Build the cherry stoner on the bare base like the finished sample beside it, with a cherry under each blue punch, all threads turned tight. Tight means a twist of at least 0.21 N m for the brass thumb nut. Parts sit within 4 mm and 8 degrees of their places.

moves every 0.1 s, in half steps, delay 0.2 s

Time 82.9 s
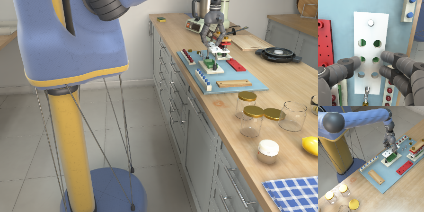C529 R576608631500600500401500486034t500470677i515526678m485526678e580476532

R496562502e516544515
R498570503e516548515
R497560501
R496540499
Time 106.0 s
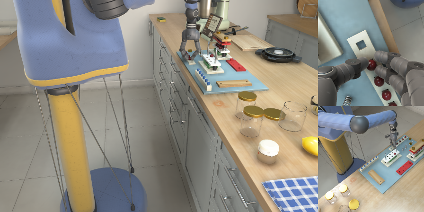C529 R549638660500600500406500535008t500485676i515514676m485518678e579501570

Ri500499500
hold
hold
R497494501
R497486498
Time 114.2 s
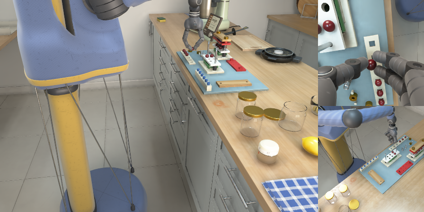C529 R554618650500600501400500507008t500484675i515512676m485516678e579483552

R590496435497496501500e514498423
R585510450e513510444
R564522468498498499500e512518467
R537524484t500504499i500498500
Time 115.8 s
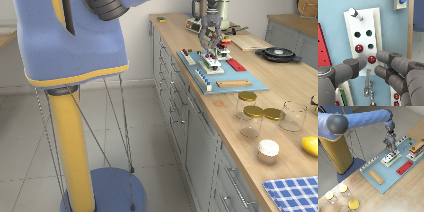C529 R570612637500600500400500503017t500479676i515519678m485519678e580479539

R434534615e477536619
R452548617e475550618
R465558616e472558613
R476564592e477560590
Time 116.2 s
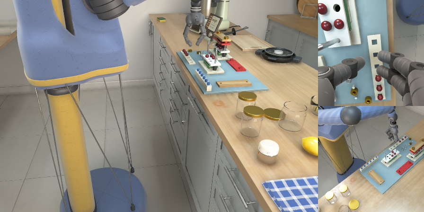C529 R551617663500600499400500503021t500478677i515521678m485522678e573485571

R487562561503502499500e487556561
R495546530
R498524506
R501506498
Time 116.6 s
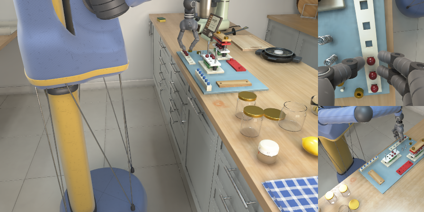C529 R547631681500600499400500504022t500478677i515521678m485522678e569496587

hold
hold
hold
hold
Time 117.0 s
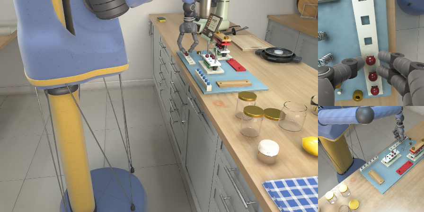C529 R547633681500600500400500504022t500478677i515521678m485522678e569497586

R498498499
hold
hold
hold
R497520501
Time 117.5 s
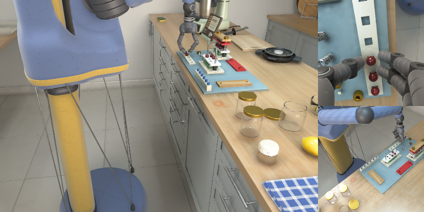C529 R547633681500600500400500504022t500478677i515521678m485522678e570497586

R497536501
R497528501
hold
R497498501
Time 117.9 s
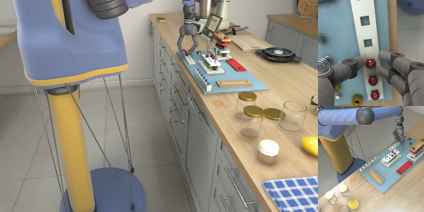C529 R547637681500600500400500504022t500478677i515521678m485522678e570500587

hold
Rt500505500i500495500m500496500
Ri500494500m500495500
Rt500506500i500494500m500495500
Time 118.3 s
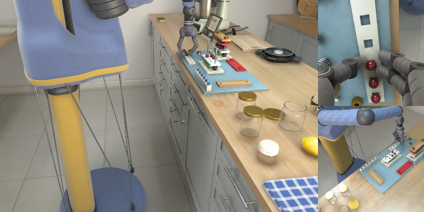C529 R547638681500600500400500504021t500478677i515521678m485521678e570501587

Rt500505500i500499499m500495500
Rt500503499i500496498m500498499
Rt500505497i500494497m500496498
hold
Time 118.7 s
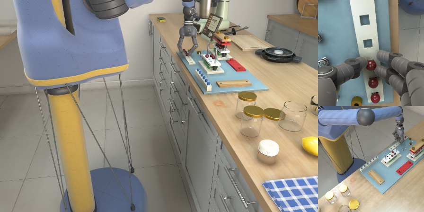C529 R547638681500600500400500504013t500483677i515519679m485518679e570501587

Rt500505498i500495499m500494498
Rt500502500i500499501m500495499
hold
hold
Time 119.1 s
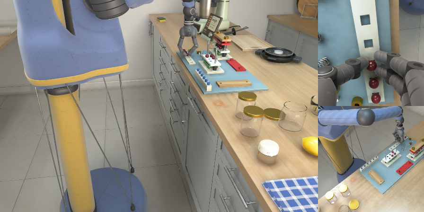C529 R547638681500600500400500504009t500484676i515512677m485518678e570501587

R497492501t500503499
R497484498
R499464487
R504444469e505462470
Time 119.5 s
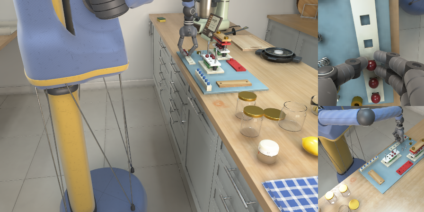C529 R547638681500600500400500504010t500483677i515513678m485518679e570501587

R511428436e516444436
R518424404
R531428387i500499499m500495498
R545440384497498501500t500504498e527454382
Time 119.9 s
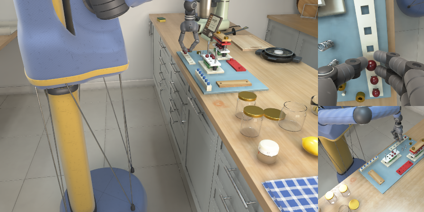C529 R549625670500600501400500504010t500483677i515513678m485518679e574488572

R563450389t500505498i500498499m500494498e522460383
R578462398t500506498e521474384
R592484410t500506498i500498500m500493498e519492398
R599506422t500505498e519508417
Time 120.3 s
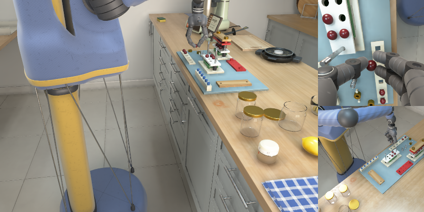C529 R561613645501600501400501503009t500484676i515512677m485518678e579479545

R574534446t500504499i500499500e518526450
R542550472t500503499i500501500m500494498e516534482
R515540491i500501500m500493498e511528498
R500518500m500494498e506516502
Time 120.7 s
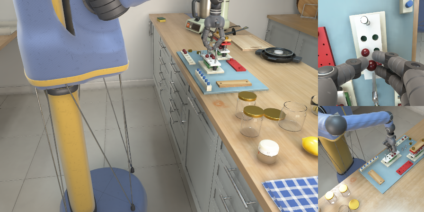C529 R579617630499600500400499503008t500484676i515510677m485518679e583483533

R494506501t500502499i500501500m500495498e503510502
Ri500502500e501504498
hold
hold
